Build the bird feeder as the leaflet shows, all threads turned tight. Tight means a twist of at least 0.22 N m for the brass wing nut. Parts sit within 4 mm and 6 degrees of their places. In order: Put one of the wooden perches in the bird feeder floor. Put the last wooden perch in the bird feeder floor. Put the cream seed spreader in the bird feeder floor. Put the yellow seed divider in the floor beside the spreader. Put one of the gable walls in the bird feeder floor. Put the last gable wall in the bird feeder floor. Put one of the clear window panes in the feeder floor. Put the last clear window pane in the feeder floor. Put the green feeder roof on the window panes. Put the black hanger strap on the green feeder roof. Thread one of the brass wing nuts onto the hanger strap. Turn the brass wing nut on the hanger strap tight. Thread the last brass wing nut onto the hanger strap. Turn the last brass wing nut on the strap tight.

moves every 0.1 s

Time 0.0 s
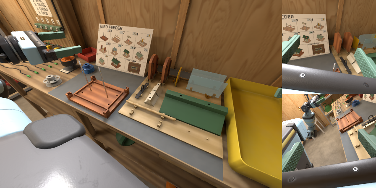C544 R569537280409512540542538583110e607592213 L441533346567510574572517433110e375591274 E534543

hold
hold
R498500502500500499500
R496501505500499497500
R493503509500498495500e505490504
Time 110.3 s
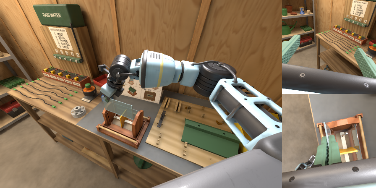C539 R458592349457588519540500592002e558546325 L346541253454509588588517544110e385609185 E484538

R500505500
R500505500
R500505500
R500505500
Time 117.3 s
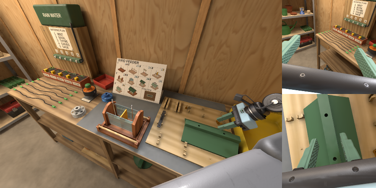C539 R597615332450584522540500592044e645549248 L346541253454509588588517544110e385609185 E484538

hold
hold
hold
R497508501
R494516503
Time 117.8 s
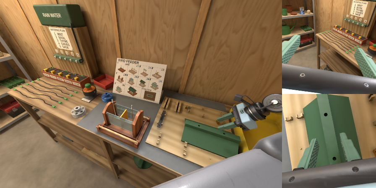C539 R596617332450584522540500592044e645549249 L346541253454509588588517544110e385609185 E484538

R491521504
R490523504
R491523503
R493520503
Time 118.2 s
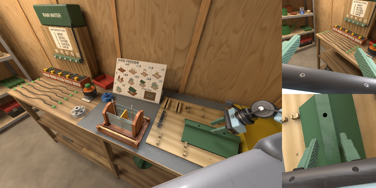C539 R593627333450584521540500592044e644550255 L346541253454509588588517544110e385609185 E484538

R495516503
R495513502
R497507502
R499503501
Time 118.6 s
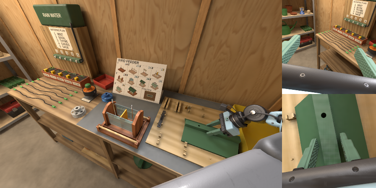C539 R590632334450584522540500592044e643551259 L346541253454509588588517544110e385609185 E484538

hold
R500500499500500500460
R500499500500500500460
R500500500500500500460
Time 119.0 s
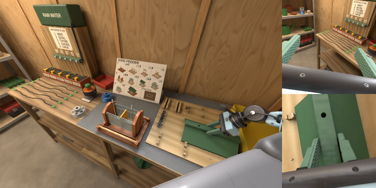C539 R590632334450584522540500592030e643551259 L346541253454509588588517544110e385609185 E484538

R500500500500500500470
hold
hold
R500489500
R497478500
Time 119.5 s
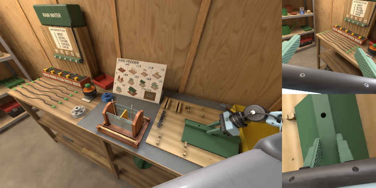C539 R591631334450584521540500592029e643550258 L346541253454509588588517544110e385609184 E484538

R484471501
R469471501
R458472501
R453475501
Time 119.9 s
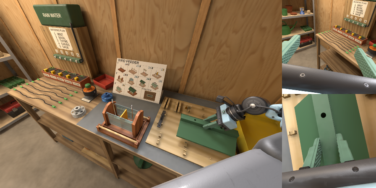C539 R579619334451584522540500591029e643550259 L346541253454509588588517544110e385609185 E484538

R451476501
R451476501500500501500
R451476500
R451476500
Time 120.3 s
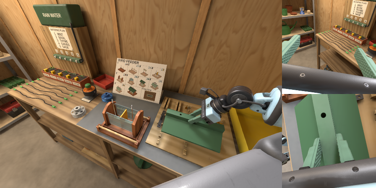C539 R558608335451584522540500591029e640551270 L346541253454509588588517544110e385609185 E484538

R452476499
R452476498e481497538
R452476498
R452475498
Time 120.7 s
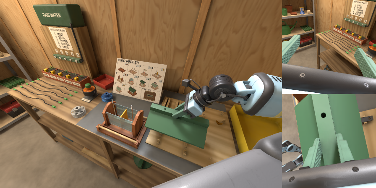C539 R537598334451584522540500591029e632550286 L346541253454509588588517544110e385609185 E484538

R452476497
R452476497
R452476496
R452475496e461485535
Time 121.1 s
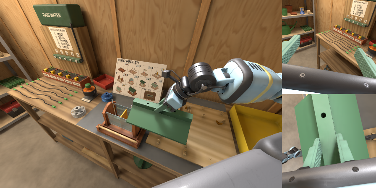C539 R516588333451584522540500591029e618547303 L346541253454509588588517544110e385609185 E484538

R451476496e458483532
R451480495e455485529
R449484495e453487525
R448490496e450489523
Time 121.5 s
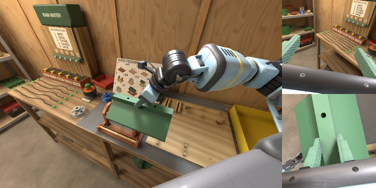C539 R494580331451584522540500591029e598540316 L346541253454509588588517544110e385609185 E484538

R447494496e449491519
R448500496e448495516
R451501496e451496511
R456504497e455499507
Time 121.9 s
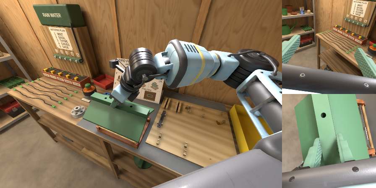C539 R471579329451584522540500591029e575537323 L346541253454510588588517544110e385609184 E484538

R465503497e465500504
R476502498e476500502
R489501499
hold
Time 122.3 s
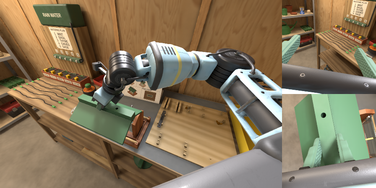C539 R460580328451584522541500591029e564537324 L346541253454510588588517544110e386609184 E484538

R501499500
hold
R501500502499500500500
R504500509
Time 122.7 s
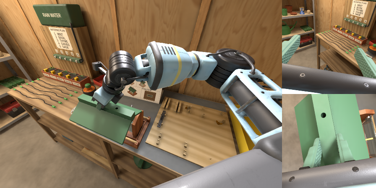C539 R460580328451584522540500591029e564537324 L346541253454509588588517544110e385609185 E484538

R508500517500500500500
R512500527
R515500533
R516501535
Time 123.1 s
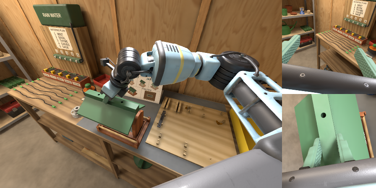C539 R465580339451584521540500592029e569539324 L346541253454509588588517544110e385609185 E484538

R516502535
R514506532
R512511528
R507518517
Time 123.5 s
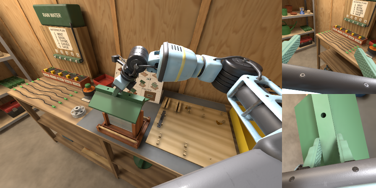C539 R471583353451584521540500592029e573543324 L346541253454509588588517544110e385609184 E484538

R503521507
R501521501
R500517499
R500510499500500499500
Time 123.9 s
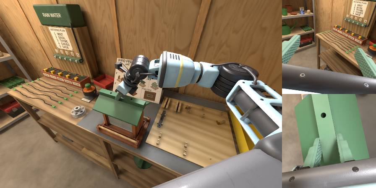C539 R471592355451584522540500591029e573548324 L346541253454509588588517544110e385609184 E484538

hold
hold
hold
hold
R500501500
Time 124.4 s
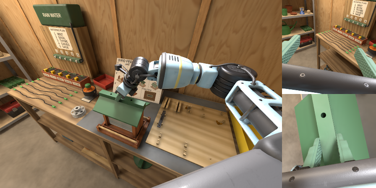C539 R471593355451585522540500592029e573548324 L346541253454509588588517544110e385609184 E484538

R500503500e501498500
R501504499
R501504499
R500504500
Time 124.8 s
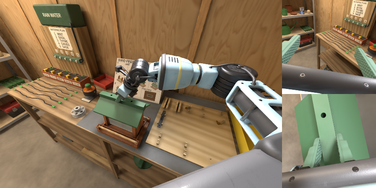C539 R471595354451585522540500592029e573548324 L346541253454509588588517544110e385609184 E484538

R500504500
R500502500
hold
hold
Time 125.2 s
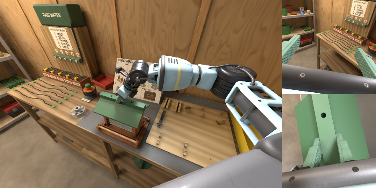C539 R471596354451585522540500592029e573548324 L346541253454509588588517544110e385609184 E484538

R500506500
R500513500
R500518500
R501518500
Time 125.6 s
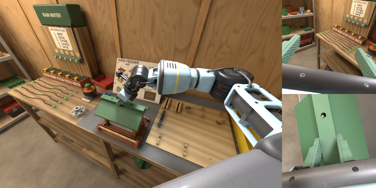C539 R471601354451585522540500592029e573551324 L346541253454509588588517544110e385609184 E484538

R501515499
R501509500
R500504500
hold
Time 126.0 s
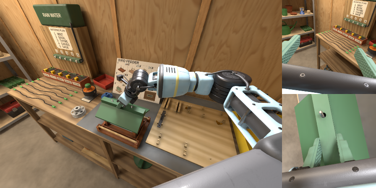C539 R471606354451584522540500592029e573554325 L346541253454509588588517544110e385609185 E484538

hold
hold
R500501500500500500514
hold
hold
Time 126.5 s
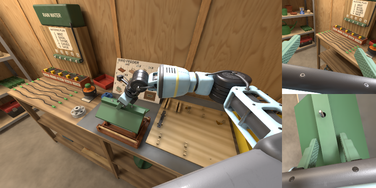C539 R472606354451584522540500592044e573554324 L346541253454510588588517544110e385609184 E484538

R500500500
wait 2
R504489498
R508478497500499500500
R513470497500496500500
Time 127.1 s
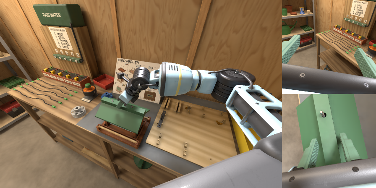C539 R473601354451584522540500592043e575552324 L346541253454509588588517544110e385609184 E484538

R517471498500492500500
R517479502500486500500
R516490506500482500500
R516495507500481500500
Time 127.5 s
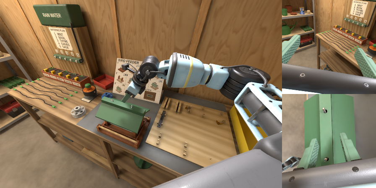C539 R480592354447584512522500598043e582549323 L346541253454509588588517544110e385609185 E484538

R515495507500481500500
R515495507500481500500
R516496507500481500500
R519500508500481500500
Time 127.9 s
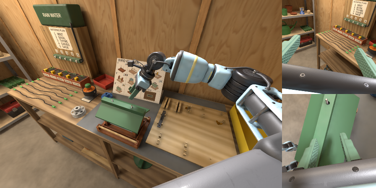C539 R486590357446584498497500600043e584551322 L346541253454509588588517544110e385609184 E484538

R523505510500480500500
R529513514500481500500
R534521517500481499497
R535525514500481500500
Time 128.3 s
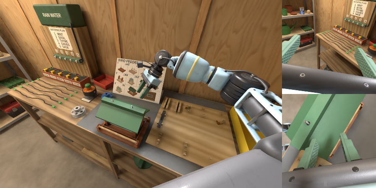C539 R499595363449584481465500594041e584555322 L346541253454509588588517544110e385609184 E484538

R533527509500480500495
R531527505501480500500
R529526503501481500496
R529526503500481499500
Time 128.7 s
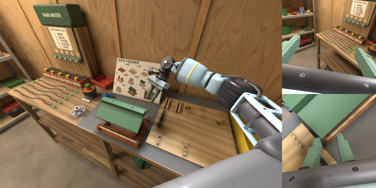C539 R513607366456584467439500580032e582560322 L346541253454509588588517544110e385609184 E484538

R529526503500481499496
R529527502500481500500
R529526502501481500496
R528525502501481500500
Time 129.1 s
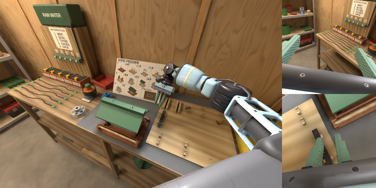C539 R526618367468584456419500559024e577564323 L346541253454509588588517544110e385609184 E484538

R526523502500483500500
R520518502500487499500
R513511502500491499500
R507506501500495500500
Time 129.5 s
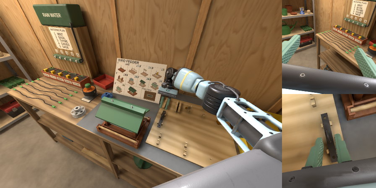C539 R535626368477584450409500542024e570566323 L346541253454509588588517544110e385609184 E484538

R502502500501498500497
R500500500501500500497
hold
hold
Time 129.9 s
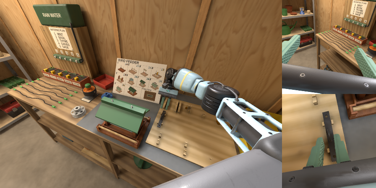C539 R536626368478584450409500540021e570566323 L346541253454509588588517544110e385609184 E484538

hold
R499507497
R498515494500499500500
R498521492
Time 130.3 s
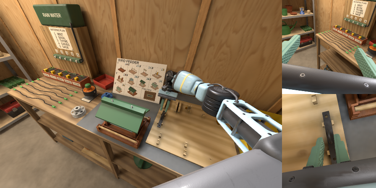C539 R535630367478584450408500540021e571568323 L346541253454509588588517544110e385609184 E484538

R497523491
R496522491
R496519493
R497516495
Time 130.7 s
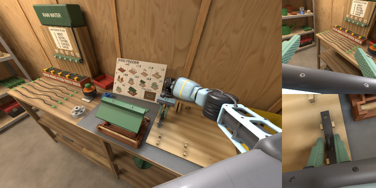C539 R534640363478584450408500540021e573573321 L346541253454509588588517544110e385609184 E484538

R498513496
R499507497
hold
R500500500
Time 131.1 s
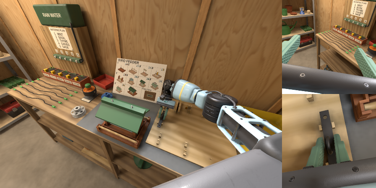C539 R533642362478584450408500540021e573575321 L346541253454509588588517544110e385609184 E484538

R500500500500500500479
hold
hold
hold
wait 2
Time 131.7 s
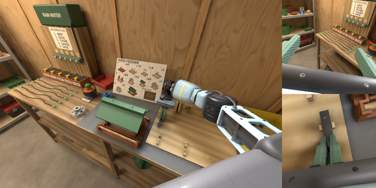C539 R533642362478584450408500540006e573575321 L346541253454509588588517544110e385609184 E484538

R500489500
R500477500500501500500e512486501
R499466500500506500500
R497461498500512500500
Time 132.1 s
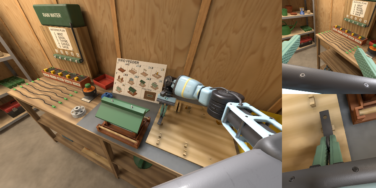C539 R533634362477584451410500543006e578570321 L346541253454509588588517544110e385609185 E484538

R497460497500516500500
R497459497499518501500
R496460498499519501500
R495461498500519500500
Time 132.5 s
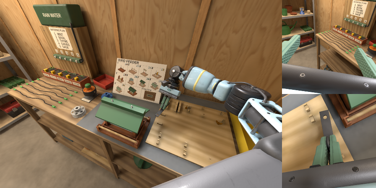C539 R532619361466584458422500562006e591563319 L346541253454509588588517544110e385609185 E484538

R493463497500519500500
R491464496499519501500
R487468494499518501500
R483470494500519500500
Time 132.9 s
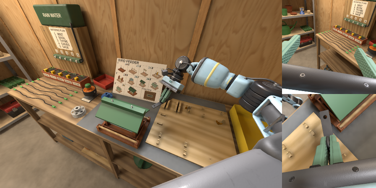C539 R528603360455584469443500582006e600558315 L346541253454509588588517544110e385609185 E484538

R478474492500519500500e510487496
R473477490499519500500e506488497
R469482488499519501500e502491499
R465484488500519501500
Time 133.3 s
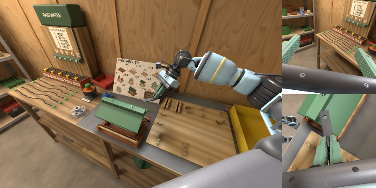C539 R516591355448584485471500596006e603553314 L346541253454509588588517544110e385609185 E484538

R461487486500519500500
R459489485500519500500
R458490485500519500500
R458492486499519500500
